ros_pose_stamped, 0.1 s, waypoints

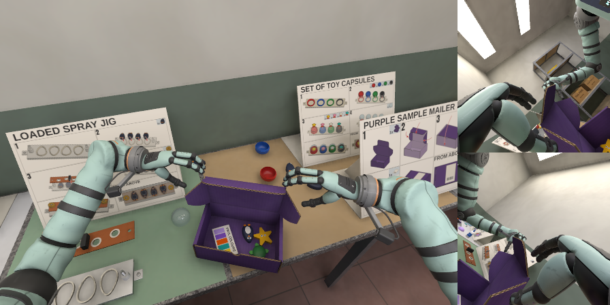R 441 -85 1016, 9 75 -66, 12 65 75, 64, tips 12 1 104, 18 77 106, 3 77 105. L 452 160 1017, 4 -75 -66, -7 65 -75, 64, tips 13 -1 104, 18 -77 105, 3 -77 105. Base. Camera 128 14 1407, 73 12 -67, 15 -99 -1
right_pose: {position: {x: 0.4409, y: -0.0854, z: 1.0156}, orientation: {x: 0.075, y: 0.908, z: 0.412, w: 0.017}}
right_gripper: {position: 0.0636}
right_thumb: {thumb_x: 0.0124, thumb_y: 0.0012, thumb_z: 0.1045}
right_index: {index_x: 0.0181, index_y: 0.0775, index_z: 0.1055}
right_middle: {middle_x: 0.0033, middle_y: 0.0773, middle_z: 0.1053}
left_pose: {position: {x: 0.4516, y: 0.1602, z: 1.0169}, orientation: {x: -0.039, y: 0.909, z: -0.415, w: 0.003}}
left_gripper: {position: 0.0635}
left_thumb: {thumb_x: 0.0126, thumb_y: -0.0010, thumb_z: 0.1043}
left_index: {index_x: 0.0178, index_y: -0.0772, index_z: 0.1050}
left_middle: {middle_x: 0.0032, middle_y: -0.0771, middle_z: 0.1052}
base: {forward: 0.0000, left: 0.0000, turn_left: 0.000}

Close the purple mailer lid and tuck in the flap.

right_pose: {position: {x: 0.4414, y: -0.0801, z: 1.0019}, orientation: {x: 0.080, y: 0.912, z: 0.400, w: 0.028}}
right_gripper: {position: 0.0634}
right_thumb: {thumb_x: 0.0125, thumb_y: 0.0010, thumb_z: 0.1044}
right_index: {index_x: 0.0180, index_y: 0.0777, index_z: 0.1055}
right_middle: {middle_x: 0.0034, middle_y: 0.0774, middle_z: 0.1053}
left_pose: {position: {x: 0.4516, y: 0.1532, z: 1.0025}, orientation: {x: -0.043, y: 0.915, z: -0.401, w: 0.012}}
left_gripper: {position: 0.0636}
left_thumb: {thumb_x: 0.0127, thumb_y: -0.0015, thumb_z: 0.1042}
left_index: {index_x: 0.0178, index_y: -0.0771, index_z: 0.1049}
left_middle: {middle_x: 0.0033, middle_y: -0.0769, middle_z: 0.1051}
base: {forward: -0.0001, left: 0.0006, turn_left: 0.000}
